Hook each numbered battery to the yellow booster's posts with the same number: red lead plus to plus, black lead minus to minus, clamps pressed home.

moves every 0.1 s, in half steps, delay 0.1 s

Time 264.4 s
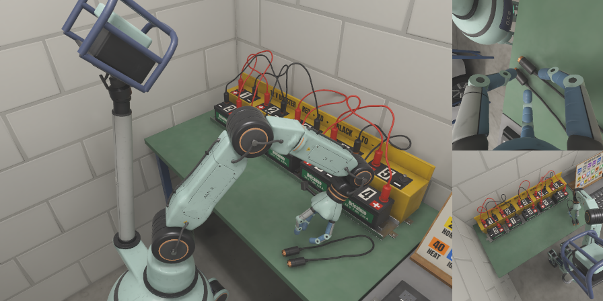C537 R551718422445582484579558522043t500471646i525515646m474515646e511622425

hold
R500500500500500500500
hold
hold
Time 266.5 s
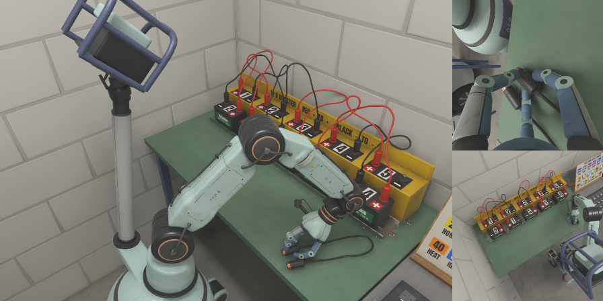C537 R543733421437576486574564518027t500475647i517508646m480508646e517628426

R500508498t500508498i497500499m505500499
Rm504500499
hold
R500508498500500498500
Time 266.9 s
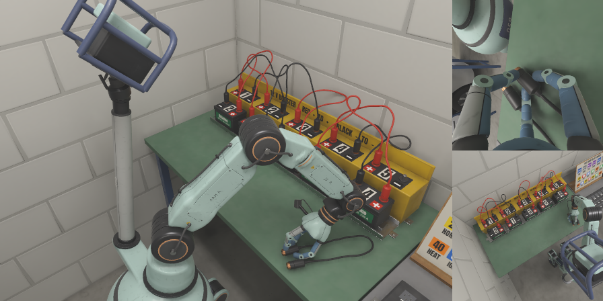C537 R543733421437576486574565517027t500475647i517508645m481508645e517628426

hold
hold
R504486500501500494500
R508464503503498486500
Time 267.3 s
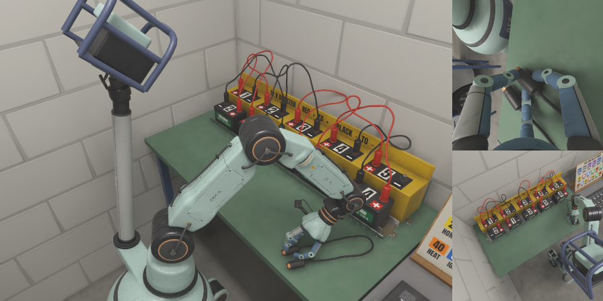C537 R544731421439578486576563517025t500479646i517509646m481510646e516627426

R499450506507494473500t500505498i496498498m505496498
R487448509510490461500t500504498i494496497m506495497
R479454512514484455500t500506498i492495496m509493496
R478466516517482453500t500507498i491494496m510493496
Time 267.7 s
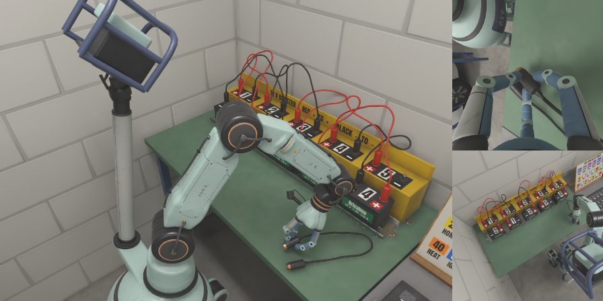C537 R542722423462592488587540528024t500480646i517509645m480509645e497613424

R488476525517482453500t500507497i490494495m511493495
R499480534519484454500t500508497i489494495m512493495
R512484541521484454500t500509496i489494494m513493493
R519486548523484454500t500510496i488493494m515492493
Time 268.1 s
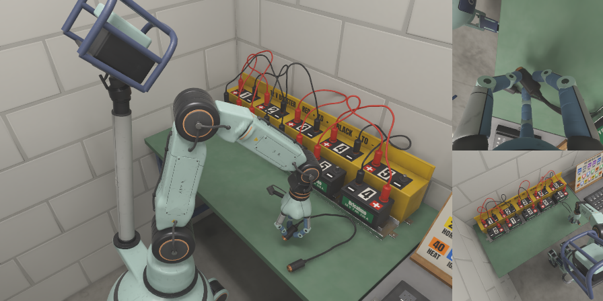C537 R543718431497600499590503543023t500481646i516508645m481508646e475604422

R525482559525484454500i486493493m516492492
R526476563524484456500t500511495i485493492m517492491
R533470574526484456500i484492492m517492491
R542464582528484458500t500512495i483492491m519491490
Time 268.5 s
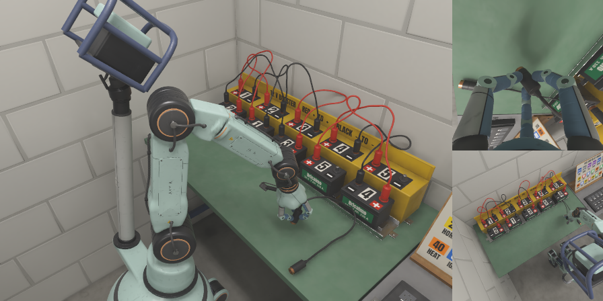C537 R551712448533592521577461551021t500482645i516507645m481508645e463602419

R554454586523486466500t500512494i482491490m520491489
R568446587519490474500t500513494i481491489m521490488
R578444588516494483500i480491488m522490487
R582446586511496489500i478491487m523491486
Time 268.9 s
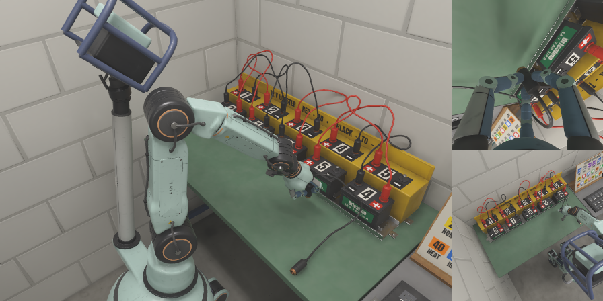C537 R564702464546582534566443549019t500484644i516507645m481506645e466602420

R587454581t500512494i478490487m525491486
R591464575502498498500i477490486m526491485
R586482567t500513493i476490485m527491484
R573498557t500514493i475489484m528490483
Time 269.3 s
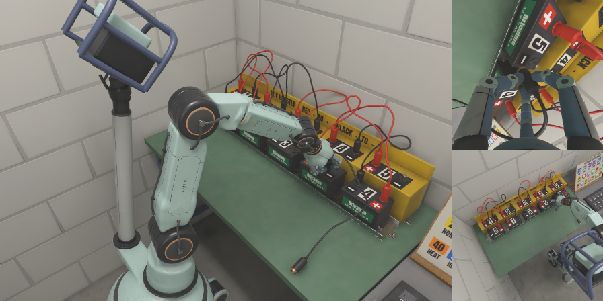C537 R583694480547581536564441549019t500485644i516507645m482506645e481607426

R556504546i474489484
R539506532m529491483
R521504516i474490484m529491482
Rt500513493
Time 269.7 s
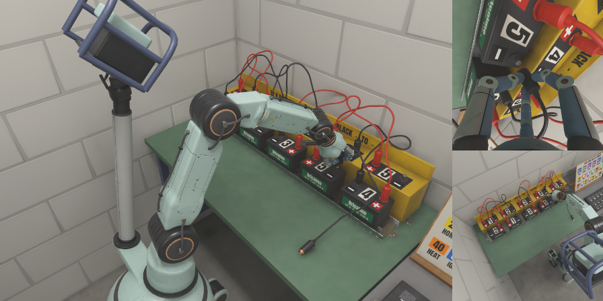C537 R592695487547581536564441549018t500485644i516507645m482507645e490611431

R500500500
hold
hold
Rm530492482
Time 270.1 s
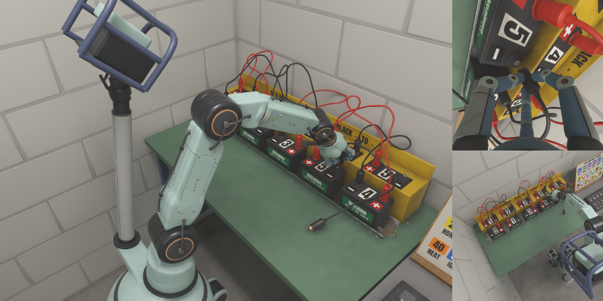C537 R592695488547580536564440549018t500485644i516507645m482507645e490611431

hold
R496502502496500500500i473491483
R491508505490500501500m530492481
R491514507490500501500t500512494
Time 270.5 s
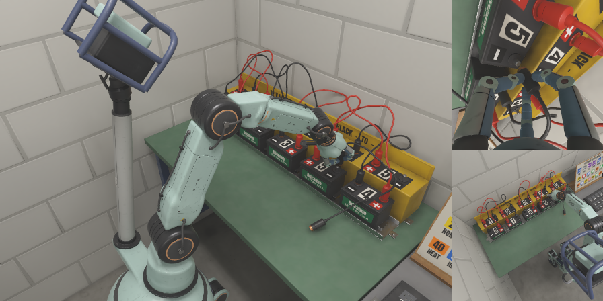C537 R592696488547582533564442551018t500486644i516508645m482507645e490611431

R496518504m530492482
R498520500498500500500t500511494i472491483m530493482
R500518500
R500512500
